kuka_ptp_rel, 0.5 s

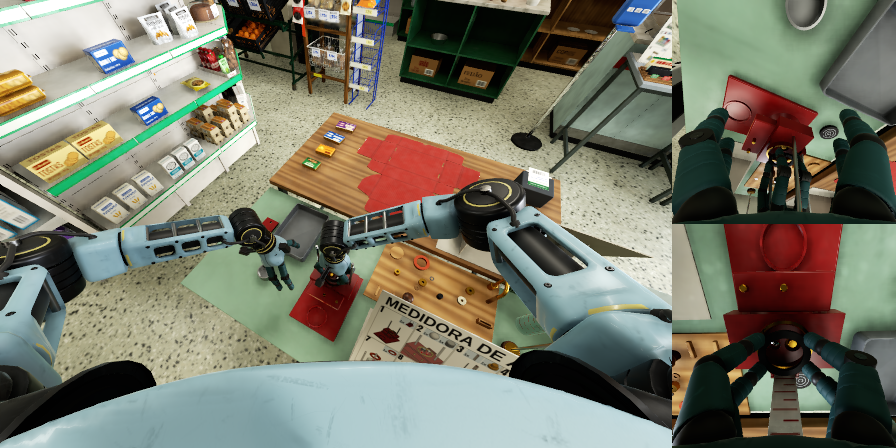R joints 72 9 -118 84 -107 59 -157, 385 -2 120, 0 0 -100, 49 87 0, 38, tips 19 -27 131, 19 28 131, -19 28 131, -19 -27 131. L joints 61 49 -96 104 -108 56 54, 397 138 160, -2 -25 -97, 100 -6 0, 112, tips 19 66 131, 19 -66 131, -19 -66 131, -19 66 131. Torso joints 873. Base. Camera 125 0 800, 55 -1 -84, -2 -100 0

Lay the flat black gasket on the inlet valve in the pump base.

R: PTP_REL {A1 -0.18, A2 -0.11, A3 -0.05, A4 -0.28, A5 -0.05, A6 -0.12, A7 -0.07}
R: GRIP(23.4)
R: SET_thumb({thumb_x 0.4, thumb_y -4.6, thumb_z 1.9})
R: SET_index({index_x 1.0, index_y 5.7, index_z 1.7})
R: SET_middle({middle_x 1.0, middle_y 5.6, middle_z 1.5})
R: SET_ring({ring_x 1.0, ring_y -5.7, ring_z 1.7})
